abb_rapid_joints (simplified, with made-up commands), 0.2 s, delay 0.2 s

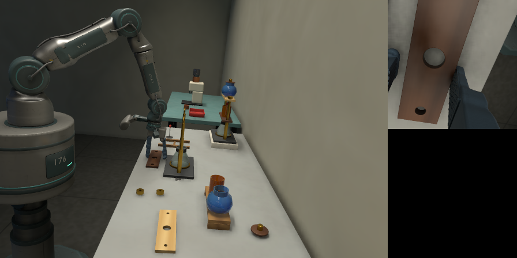R joints -48 52 108 6 24 -65, 351 371 12, -8 -3 -100, -95 -30 9, 65. Torso joints 179. Base. Camera 886 -836 557, -25 92 -29, 95 29 10
MoveAbsJ [-47.9,52.4,108.3,6.3,23.6,-65.5], v10, fine, tool0;
g_MoveTo 64.9;
Set_torso [178.9];
Set_base [0.0,0.0,0.0];

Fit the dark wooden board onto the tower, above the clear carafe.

MoveAbsJ [-47.9,52.4,108.3,6.3,23.7,-65.6], v10, fine, tool0;
g_MoveTo 43.2;
Set_base [0.1,-0.1,0.0];
